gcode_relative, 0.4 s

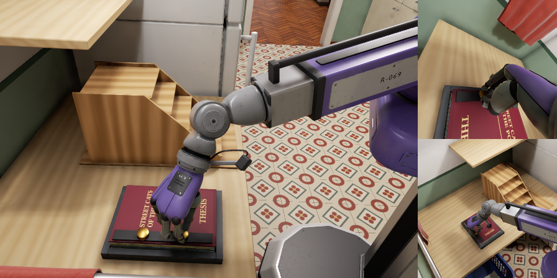R 456 465 66, -1 -1 -100, 16 99 -1, 11, tips 14 35 120, 24 61 122, 6 61 121, -8 29 70, -17 31 62. Base. Camera 288 774 576, 29 -73 -62, -92 -40 4

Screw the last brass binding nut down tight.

G91 G1 X0.3 Y-0.1 Z-0.1 A0.2 B-0.3 C-36.6 S7.3
